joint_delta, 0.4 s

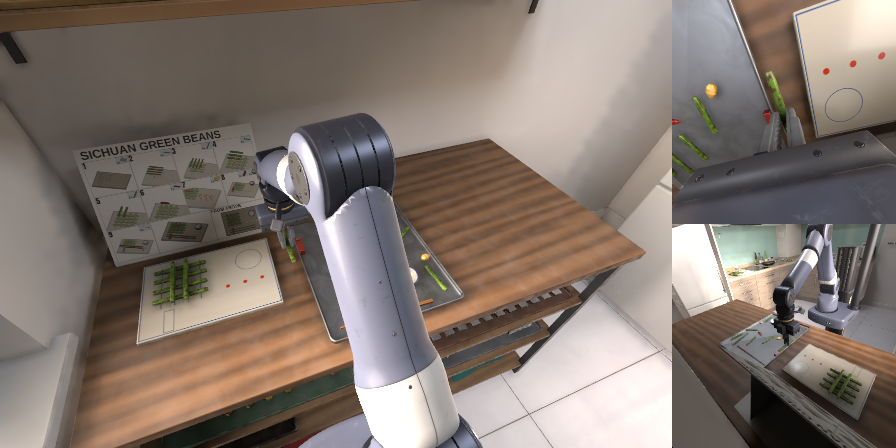R joints -9 45 71 0 65 6, 578 81 80, -1 -1 -100, -5 100 -1, 10. Torso joints 505. Base. Camera 20 129 674, 68 -22 -70, -30 -95 0

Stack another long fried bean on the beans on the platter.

R400536433505530603497 B500500500
